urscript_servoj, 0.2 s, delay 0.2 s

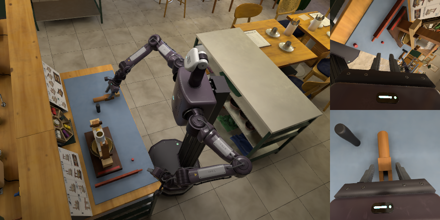R joints 88 69 -122 93 -27 -6 -84, 553 -376 59, 48 13 -87, 26 -97 0, 60. L joints 90 127 -103 130 -50 28 -29, 311 349 210, 42 -58 -69, 64 -35 68, 23. Torso joints 738. Base. Camera 481 858 1490, -20 -58 -79, -98 15 13
servoj([1.5350, 1.2081, -2.1211, 1.6166, -0.4637, -0.1039, -1.4693]) # right
rq_move(116) # right
servoj([1.5647, 2.2239, -1.8001, 2.2629, -0.8680, 0.4830, -0.5022]) # left
rq_move(201) # left
set_torso([0.738])
set_base([0.000, 0.000, 0.0000])

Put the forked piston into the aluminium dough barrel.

servoj([1.4572, 1.1514, -2.1002, 1.5470, -0.4094, -0.0985, -1.4698]) # right
servoj([1.5637, 2.2240, -1.8044, 2.2617, -0.8653, 0.4819, -0.5051]) # left
set_torso([0.739])
set_base([0.000, 0.000, -0.0001])
